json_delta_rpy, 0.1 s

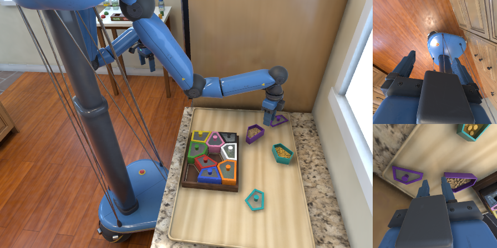R 454 -528 77, -1 0 -100, -97 -24 1, 33. L 300 216 87, 0 0 -100, 0 -100 0, 94. Base. Camera -344 -1044 882, 43 61 -67, 79 -61 -5

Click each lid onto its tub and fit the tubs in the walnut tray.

{"right": {"position": {"x": 23.9, "y": 3.1, "z": -4.2}, "rotation": {"roll": 0.3, "pitch": 0.2, "yaw": 7.8}}}
